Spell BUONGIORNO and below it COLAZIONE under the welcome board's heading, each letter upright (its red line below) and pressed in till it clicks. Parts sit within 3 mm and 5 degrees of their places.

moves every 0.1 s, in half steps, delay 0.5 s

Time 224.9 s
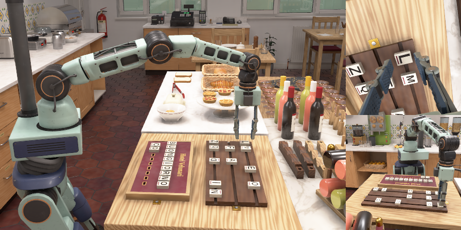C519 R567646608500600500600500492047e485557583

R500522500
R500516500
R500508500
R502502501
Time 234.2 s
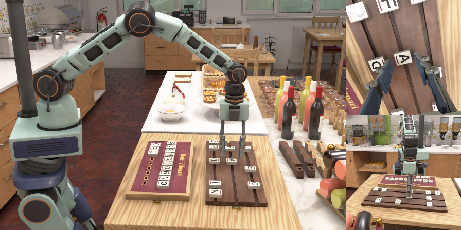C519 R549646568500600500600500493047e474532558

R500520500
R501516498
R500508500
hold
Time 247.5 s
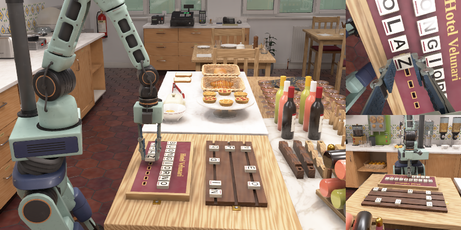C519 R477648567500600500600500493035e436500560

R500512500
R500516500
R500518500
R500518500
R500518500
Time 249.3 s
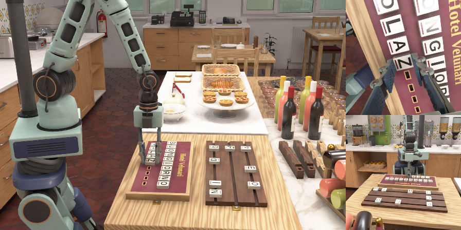C519 R477651567500600500600500493035e439502560

R500500500500500500512
hold
hold
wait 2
R500488500
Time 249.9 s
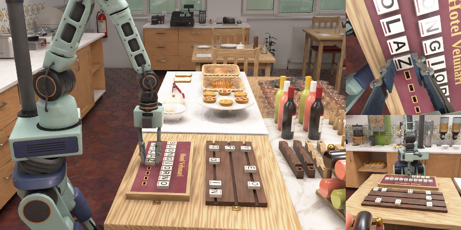C519 R477651567500600500600500493035e439502560

R500474500
R506468496
R515466491
R530470478
R543478467
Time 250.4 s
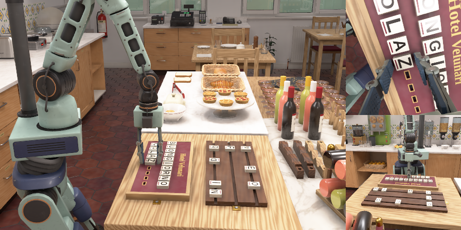C519 R477651567500600500600500493047e438502560

R562488455
R577494445
R585496437
R586500436
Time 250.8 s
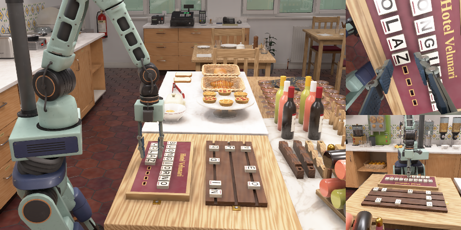C519 R478645566500600500600500493047e433499560

R585502437
R587500438
R588502436
R588506436
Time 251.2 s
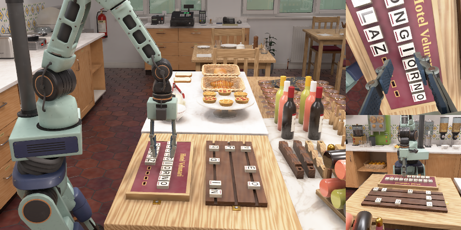C519 R491641557500600500600500493047e437502555

R575512446
R561516457
R542518470
R526518481
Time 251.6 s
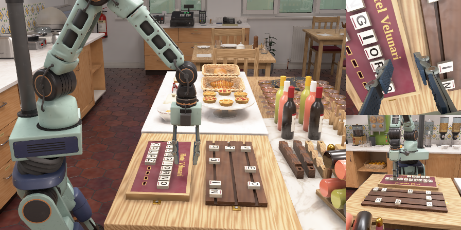C519 R510641543499600500600501493047e448509547

R513514491
R506508496
hold
hold
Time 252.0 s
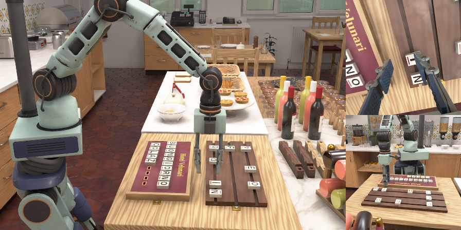C519 R527644530499600500600501492047e460521540

hold
R502510501
R502520501
R500524500
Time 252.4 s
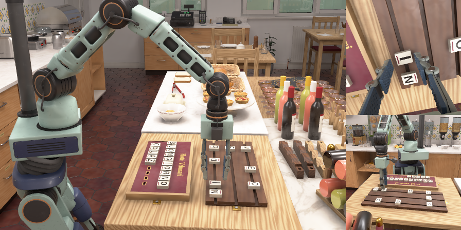C519 R530646527500600500600500492047e461523539

R498522499
R500516500
R500512500
hold
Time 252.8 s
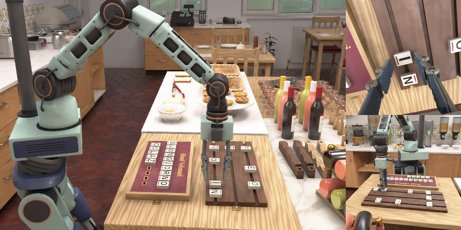C519 R530648528500600500600500492047e462524539

R500502500
R500500500500500500479
R500500500
hold
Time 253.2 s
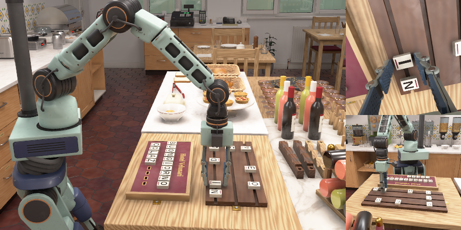C519 R530652528500600500600500492047e463526538

hold
hold
hold
R500498500
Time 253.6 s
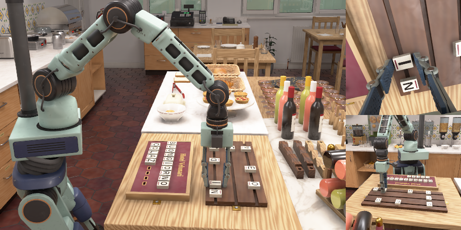C519 R530652528500600500600500492035e464526538

R500486500
R499472502
R493462506
R483462508
R467468516
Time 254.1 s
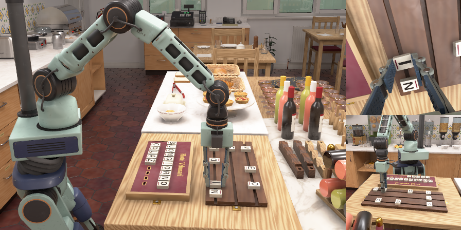C519 R530652528500600500600500492035e464526538

R451476526
R433484538
R420490545
R413496548
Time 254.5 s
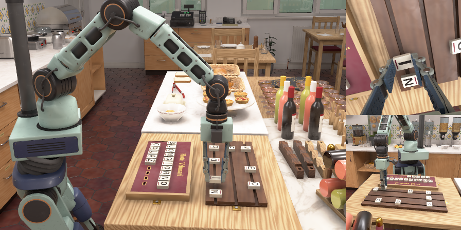C519 R530647528501600500600499492035e461523539

R413498547
R413500548
R413500548
R413504548
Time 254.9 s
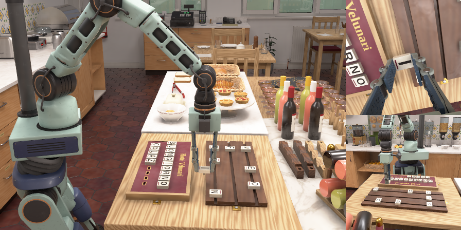C519 R519642534501600500600499492035e453514543

R415506547
R427514540
R441520533
R462524522
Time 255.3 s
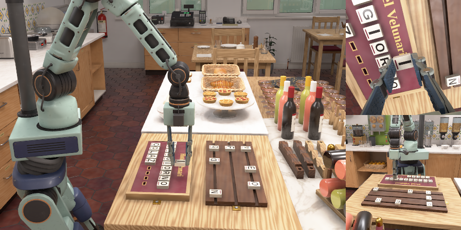C519 R498641546501600500600499493035e439503551

R476524514
R489518506
R495508502
hold
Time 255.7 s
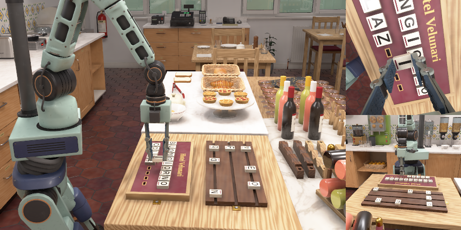C519 R482643555501600499600499493035e433500556

hold
hold
R500504500
R500506500
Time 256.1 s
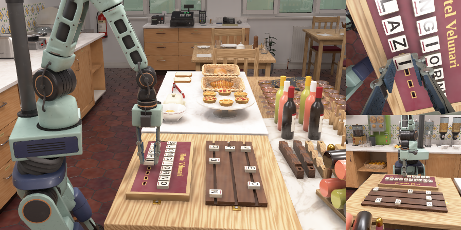C519 R476647558500600500600500493035e434500556

R500510500
R501512498500502500500
R501514498
R500516500
R498518499
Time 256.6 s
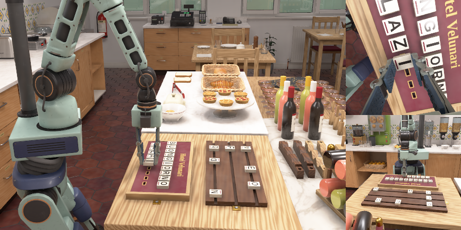C519 R476648558500600500600500493035e435501556

R500518500
R500524500
R498528499
hold
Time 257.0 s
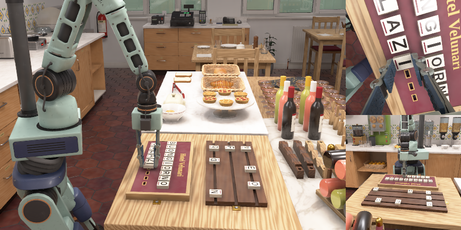C519 R476650558500600500600500492035e437502556

R498526499
R500512500
R500500500
R500496500
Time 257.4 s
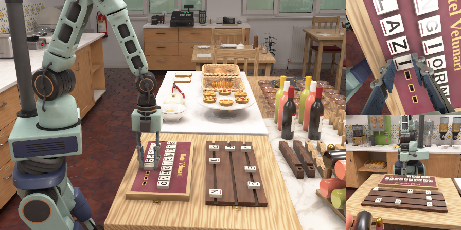C519 R476651558500600500600500492035e439502556

hold
hold
R500500500500500500500
hold
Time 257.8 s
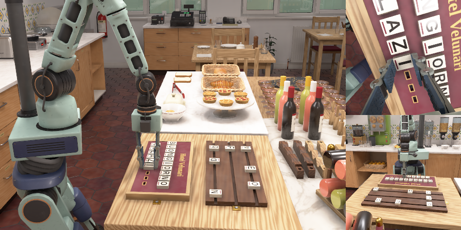C519 R476651558500600500600500492035e438502556

hold
hold
R500500500500500500512
hold
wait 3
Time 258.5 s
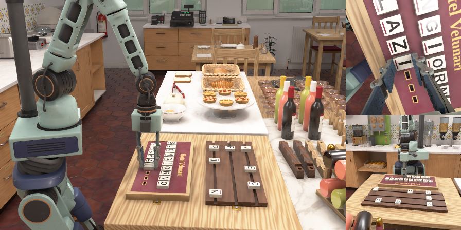C519 R476651558500600500600500492035e438502556

R500488500
R500474500
R505466498
R513466495
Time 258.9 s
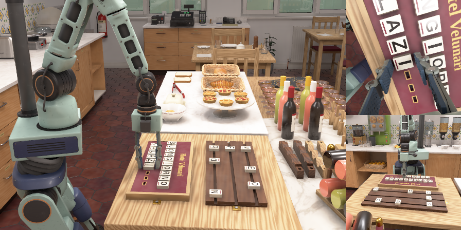C519 R476651558500600500600500492047e438502556

R529470489
R545476483
R566486475
R580494468
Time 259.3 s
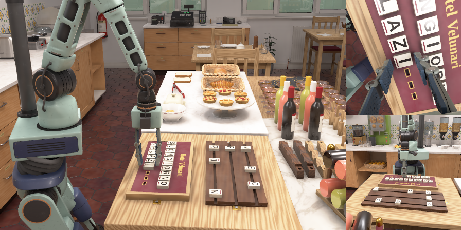C519 R476648558500600500600500492047e435501556

R588498465
R590498466500498500500
R587500467
R587502467
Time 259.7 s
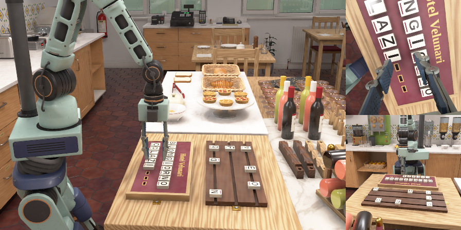C519 R486641554500600500600500492047e434500555

R590502466
R590500466
R590500466
R590500466
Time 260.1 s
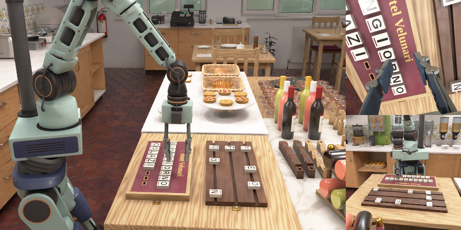C519 R505641546499600500600501493047e445507549

R590500466
R589500468
R591504468
R591506468
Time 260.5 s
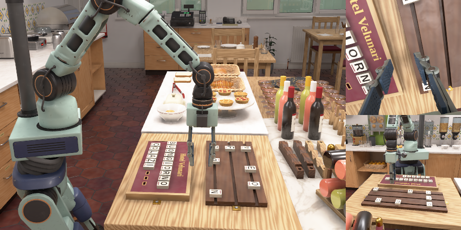C519 R525641539499600500600501492047e456517544

R578510472
R565514477
R547518484
R529520489
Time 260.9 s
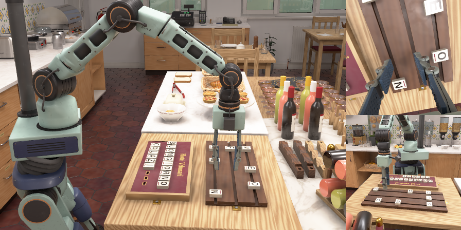C519 R544641531499600501600501492047e468530541

R516514494
R507506499
R502502501
hold
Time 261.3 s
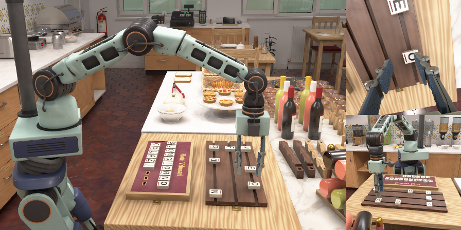C519 R558644526499600501600501492047e477545540

hold
hold
R501510498
R501520498
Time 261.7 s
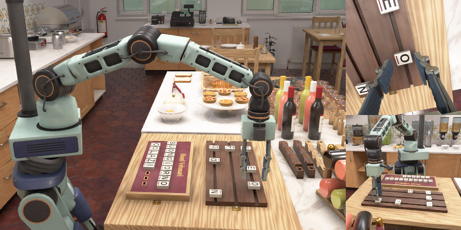C519 R560646525500600500600500492047e478548540

R500524500
R502522501
R500516500
R500512500
hold
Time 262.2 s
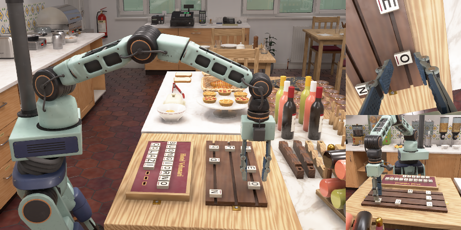C519 R560647525500600500600500492047e478549540

hold
R500500500500500500479
hold
hold
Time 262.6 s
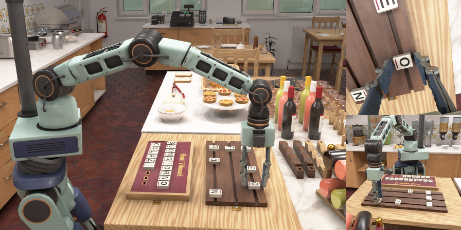C519 R560652525500600500600500492047e479551540

hold
hold
hold
R500498500
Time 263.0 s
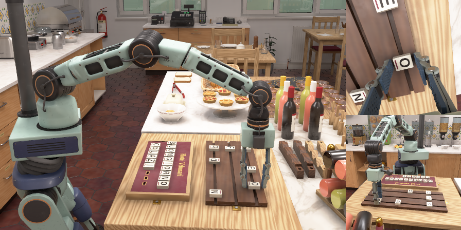C519 R560652525500600500600500492040e479551540

R500486500
R500472500
R492462503
R480460504
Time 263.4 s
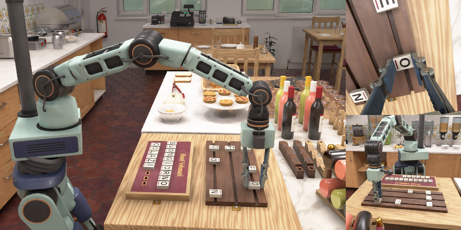C519 R560652525500600500600500492035e479551540

R461466509
R443476514
R423484520
R407490526
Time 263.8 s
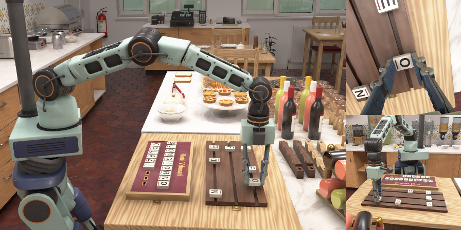C519 R560648525500600500600500492035e479550540

R400496527
R396500526
R396500526
R396500528
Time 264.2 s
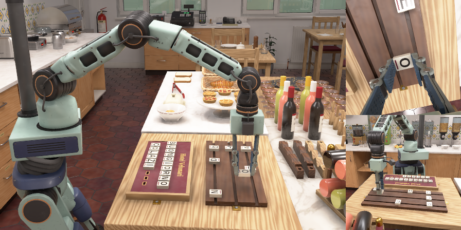C519 R548642528501600500600499492035e469533540

R400500527
R397500528
R400500527
R397500528
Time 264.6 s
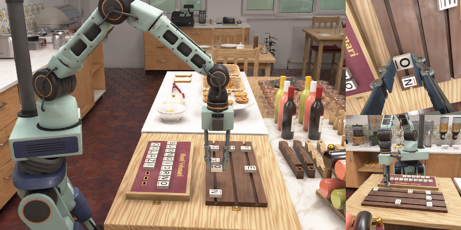C519 R528641534501600500600499492035e460520542

R399502529
R400508527
R415514523
R435520517
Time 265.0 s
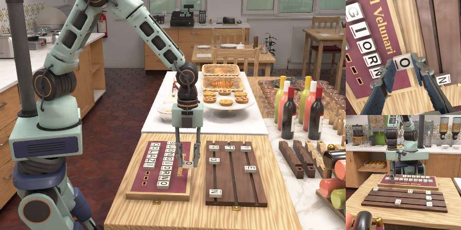C519 R503641541501600500600499492035e444507547

R455524513
R471524507
R488516503
R495508502
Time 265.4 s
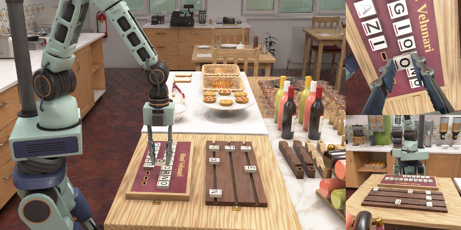C519 R484642547501600500600499493035e434501551

R497504501
hold
hold
hold
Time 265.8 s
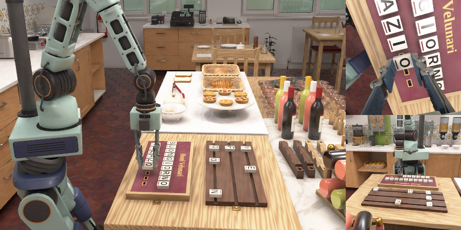C519 R476647549500600500600500493035e433500552

R501502498
R501504498
R500508500
R500512500
R500516500
R500518500
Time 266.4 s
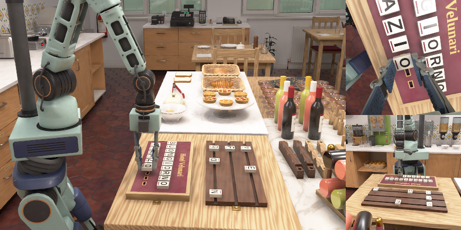C519 R475648549500600500600500493035e434501552

R500518500
R500520500
R500526500
R500530500
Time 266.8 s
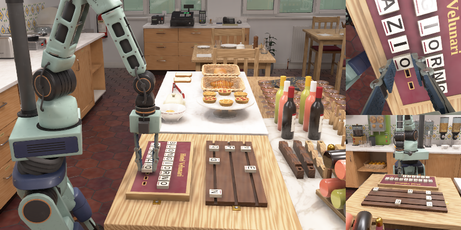C519 R475649549500600500600500493035e435501552

hold
R500526500
R500514500
R500500500
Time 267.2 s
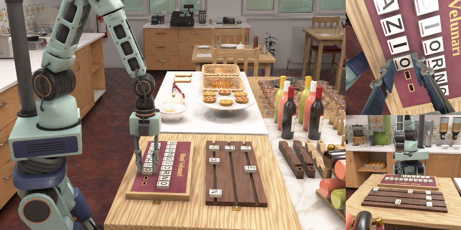C519 R475651549500600500600500493035e437502551

R500496500
hold
hold
R500500500
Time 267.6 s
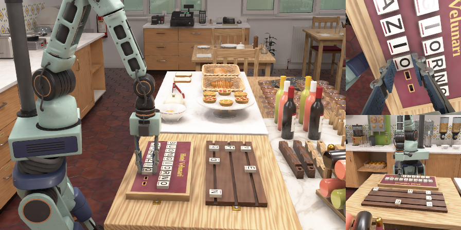C519 R475651549500600500600500493035e437503551

hold
hold
hold
R500500500500500500512
hold
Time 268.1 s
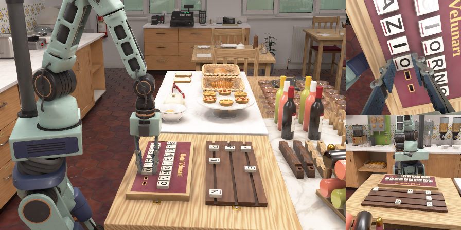C519 R475651549500600500600500493035e437502551

hold
hold
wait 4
R500494500
R500482500
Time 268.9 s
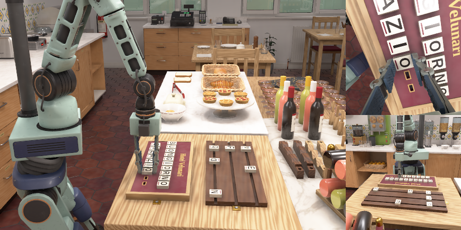C519 R475651549500600500600500493039e437502551

R503470499
R509466495
R521468487
R537474475
R553482465
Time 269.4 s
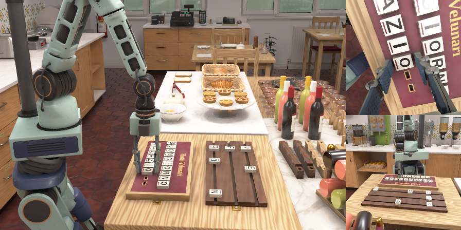C519 R475650549500600500600500493047e435501552

R571490453
R583496447
R590498442
R587500443
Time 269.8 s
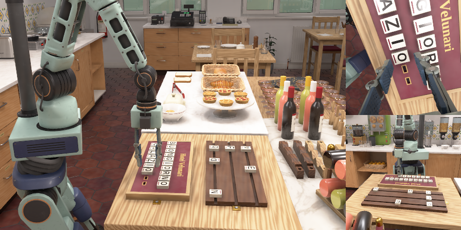C519 R478644548500600500600500493047e431500553

R586500444
R586502444
R586504444
R582508449
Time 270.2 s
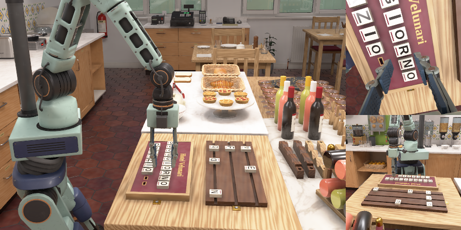C519 R492641538500600500600500493047e437503547

R571514455
R553518465
R534520478
R520516489
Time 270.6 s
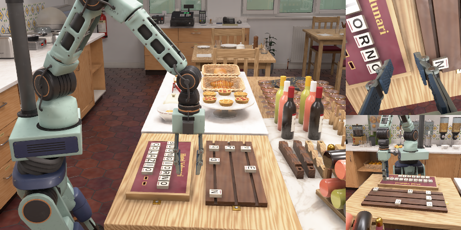C519 R511641525499600500600501493047e448512539

R509510495
R503504497
hold
hold
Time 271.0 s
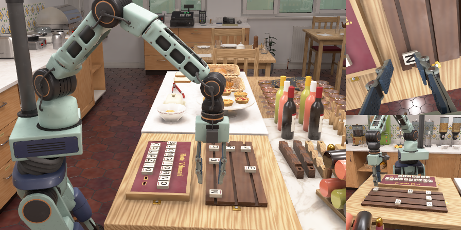C519 R527644515499600501600501492047e459525533

R500510500
R500520500
R500524500
R500522500
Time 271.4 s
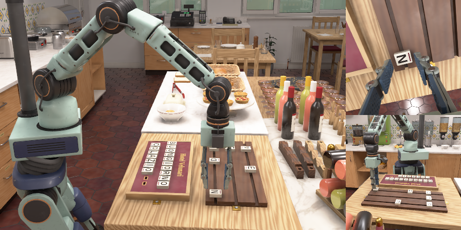C519 R529646514500600500600500492047e460526532

R500516500
R500512500500500500479
hold
hold
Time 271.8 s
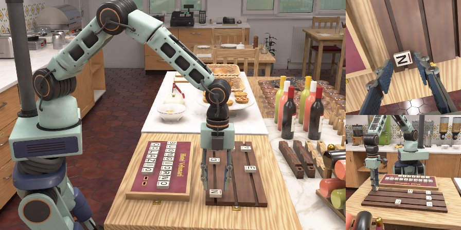C519 R529648513500600500600500492047e461527532

hold
hold
hold
R500498500
